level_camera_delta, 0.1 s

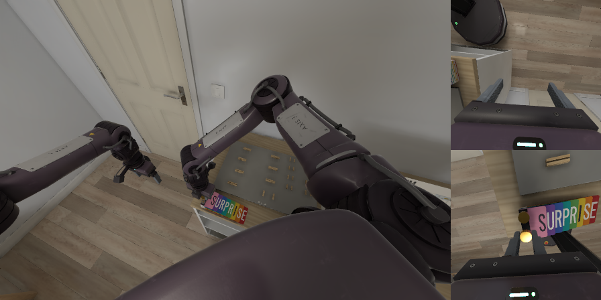R -96 668 260, 1 100 0, 90 -1 -43, 24. L -348 619 328, 0 100 0, -94 0 34, 96. Base. Head -26 52. Camera 753, 0 79 62, 100 0 0

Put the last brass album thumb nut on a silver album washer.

R500502500500500500494 L500500500 B500500500
